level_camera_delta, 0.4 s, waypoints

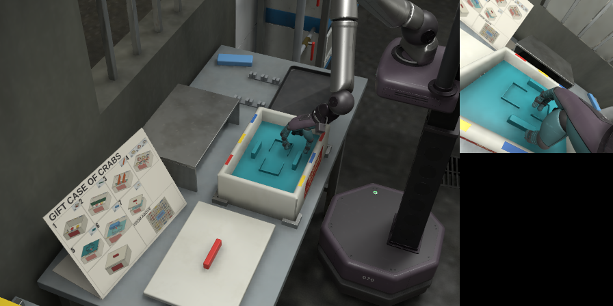R 217 1287 1394, -3 100 -5, -91 -1 42, 47, tips 15 16 125, 24 78 126, 7 78 126, -10 41 60, -22 40 55. Base. Camera 1429, 0 69 73, 100 0 0

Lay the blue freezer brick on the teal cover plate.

R459477648501528499521t500489500i499510500m500510500r500499505l501499505 B500500500
